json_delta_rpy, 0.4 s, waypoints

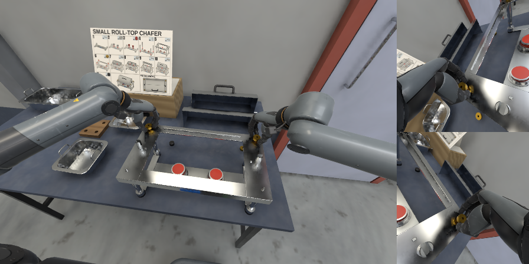R 530 -157 191, 1 0 -100, 92 39 1, 23, tips 15 28 123, 25 68 125, 6 67 124, -13 42 58. L 543 250 187, -2 2 -100, -80 60 3, 21, tips 18 -29 123, 25 -64 123, 6 -68 123, -13 -42 58. Base. Camera 129 8 603, 70 8 -71, 12 -99 0

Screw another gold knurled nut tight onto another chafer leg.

{"right": {"position": {"x": 2.2, "y": -1.7, "z": 1.5}, "rotation": {"roll": 0.1, "pitch": -0.2, "yaw": 41.0}, "grip": 0.25, "thumb": {"thumb_x": 2.1, "thumb_y": -1.5, "thumb_z": 1.1}, "index": {"index_x": 0.0, "index_y": -4.0, "index_z": 0.0}, "middle": {"middle_x": 0.0, "middle_y": 0.8, "middle_z": 1.4}, "ring": {"ring_x": 0.0, "ring_y": -1.2, "ring_z": 9.1}}, "left": {"position": {"x": 1.3, "y": -1.5, "z": -2.0}, "rotation": {"roll": -0.7, "pitch": -0.4, "yaw": 40.9}, "grip": 0.23, "thumb": {"thumb_x": -0.5, "thumb_y": -1.2, "thumb_z": 0.9}, "index": {"index_x": 0.1, "index_y": -6.5, "index_z": 2.3}, "middle": {"middle_x": 0.0, "middle_y": 0.8, "middle_z": 1.1}, "ring": {"ring_x": 0.0, "ring_y": 2.0, "ring_z": 9.0}}}
